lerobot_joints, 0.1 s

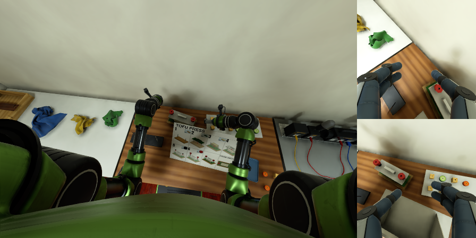R joints 8 -8 122 52 -99 66, 494 -157 260, 55 19 -81, 31 -95 -1, 60, tips 0 -39 145, 12 38 146, -12 38 146. L joints -6 -5 121 5 -63 126, 558 223 276, 46 40 -80, 68 -73 2, 60, tips 0 39 146, 12 -37 147, -12 -38 146. Torso joints 829. Base. Camera 97 6 956, 47 5 -88, 10 -99 0
{"right_j1.pos": 8.2, "right_j2.pos": -7.8, "right_j3.pos": 122.2, "right_j4.pos": 51.9, "right_j5.pos": -98.7, "right_j6.pos": 66.3, "right_grip.pos": 47, "right_thumb_x.pos": 0.0, "right_thumb_y.pos": -39.1, "right_thumb_z.pos": 145.1, "right_index_x.pos": 11.5, "right_index_y.pos": 37.9, "right_index_z.pos": 146.4, "right_middle_x.pos": -11.5, "right_middle_y.pos": 37.6, "right_middle_z.pos": 146.5, "left_j1.pos": -6.2, "left_j2.pos": -4.9, "left_j3.pos": 121.3, "left_j4.pos": 5.0, "left_j5.pos": -62.9, "left_j6.pos": 125.7, "left_grip.pos": 47, "left_thumb_x.pos": 0.0, "left_thumb_y.pos": 39.1, "left_thumb_z.pos": 145.8, "left_index_x.pos": 11.5, "left_index_y.pos": -37.4, "left_index_z.pos": 146.6, "left_middle_x.pos": -11.5, "left_middle_y.pos": -38.0, "left_middle_z.pos": 146.5, "t1.pos": 829.1, "forward.pos": 0.0, "left.pos": 0.0, "turn_left.pos": 0.0}

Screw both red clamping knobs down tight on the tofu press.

{"right_j1.pos": 14.6, "right_j2.pos": -11.4, "right_j3.pos": 128.2, "right_j4.pos": 55.3, "right_j5.pos": -102.1, "right_j6.pos": 62.2, "right_grip.pos": 47, "right_thumb_x.pos": 0.0, "right_thumb_y.pos": -39.4, "right_thumb_z.pos": 145.0, "right_index_x.pos": 11.5, "right_index_y.pos": 38.0, "right_index_z.pos": 146.3, "right_middle_x.pos": -11.5, "right_middle_y.pos": 38.0, "right_middle_z.pos": 146.5, "left_j1.pos": -6.3, "left_j2.pos": -5.7, "left_j3.pos": 123.1, "left_j4.pos": 2.4, "left_j5.pos": -63.2, "left_j6.pos": 125.1, "left_grip.pos": 48, "left_thumb_x.pos": 0.0, "left_thumb_y.pos": 39.7, "left_thumb_z.pos": 145.8, "left_index_x.pos": 11.5, "left_index_y.pos": -37.8, "left_index_z.pos": 146.6, "left_middle_x.pos": -11.5, "left_middle_y.pos": -37.9, "left_middle_z.pos": 146.4, "t1.pos": 829.0, "forward.pos": -0.1, "left.pos": -0.1, "turn_left.pos": 0.0}
